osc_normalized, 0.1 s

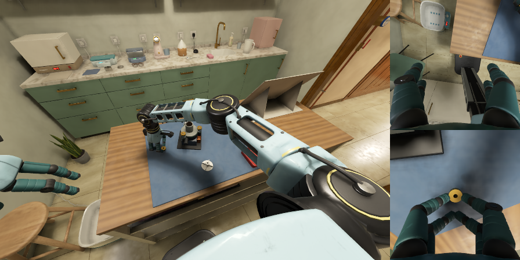R 566 -64 29, -1 0 -100, -80 60 0, 17, tips 18 -16 130, 19 18 131, -19 6 127, -19 -6 127. L 352 214 295, 0 0 -100, 0 -100 0, 112, tips 19 66 131, 19 -66 131, -19 -66 131, -19 66 131. Base. Head -28 47. Camera 125 -37 585, 60 -33 -73, -47 -88 0

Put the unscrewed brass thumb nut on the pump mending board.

[0.000, 0.000, 0.000, 0.000, 0.000, 0.000, 0.95, 0.000, 0.000, 0.000, 0.000, 0.000, 0.000, 0.000, 0.000, 0.000, 0.000, 0.000, 0.000, 0.000, 0.000, 0.000, 0.000, 0.000, 0.000, -1.00, 0.000, 0.000, 0.000, 0.000, 0.000, 0.000, 0.000, 0.000, 0.000, 0.000, 0.000, 0.000, 0.000, 0.000, 0.000, 0.000, 0.000]
